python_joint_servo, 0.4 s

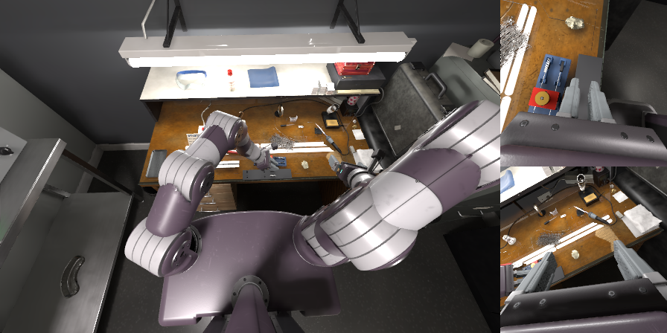R joints 57 -8 54 130 134 49 10, 325 -375 279, 77 -19 -61, -30 -95 -9, 94. L joints -27 64 23 74 -89 -35 -149, 436 -150 68, -1 -64 -77, -100 2 0, 18. Torso joints 768. Base. Camera 7 -5 875, 47 -2 -88, -5 -100 0
right.servo_j([0.999, -0.139, 0.940, 2.266, 2.338, 0.857, 0.178])
right.gripper.move(0.094)
left.servo_j([-0.477, 1.120, 0.396, 1.288, -1.545, -0.611, -2.609])
left.gripper.move(0.018)
torso.move(0.768)
base.move(0.000, 0.000, 0.000)

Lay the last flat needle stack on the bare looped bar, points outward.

right.servo_j([0.999, -0.138, 0.939, 2.265, 2.338, 0.856, 0.178])
left.servo_j([-0.478, 1.104, 0.483, 1.303, -1.426, -0.613, -2.743])
